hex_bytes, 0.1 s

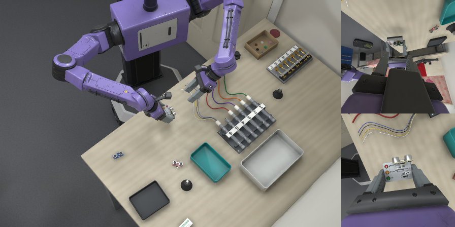R 21 1504 788, 48 86 17, 44 -6 -90, 69. L 123 1397 823, -62 72 -30, 19 -23 -95, 49. Base. Camera 1580, 3 89 46, 100 -3 0

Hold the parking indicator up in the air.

87B7F77E67638728305F07FF80481A8008008007A9800800800
